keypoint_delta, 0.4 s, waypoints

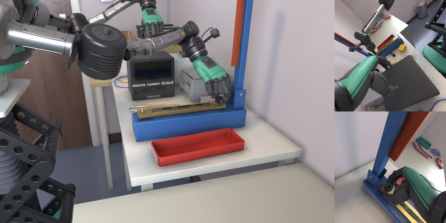R 161 304 767, 17 98 12, 56 1 -83, 30, tips 15 24 124, 24 70 126, 6 69 125, -10 40 66, -22 39 60. L -75 188 1066, 0 100 0, -26 0 97, 61, tips 15 -9 124, 24 -85 126, 6 -85 125, -10 -40 66, -22 -39 60. Base. Camera 406, -1 42 91, 100 1 0

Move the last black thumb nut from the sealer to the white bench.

R501499499505500492495500507t500504500i500494499m500496500r500500500l500500500 L500500500t500500500i500500500m500500500r500500500l501500499 B500500500
